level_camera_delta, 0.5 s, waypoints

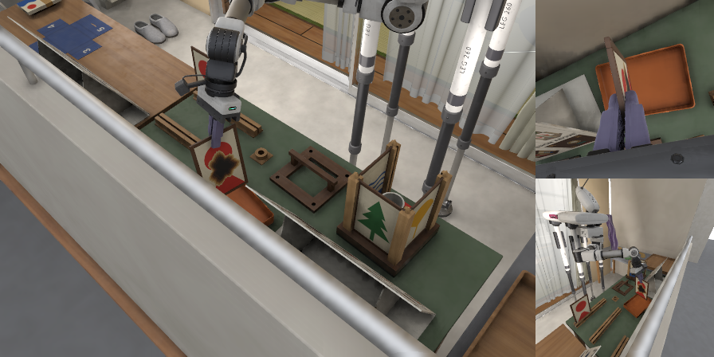R -162 803 792, -20 93 -31, -58 15 80, 4. Base. Camera 1060, -4 76 64, 100 5 0

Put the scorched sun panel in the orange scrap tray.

R499562502466499475496 B500500500
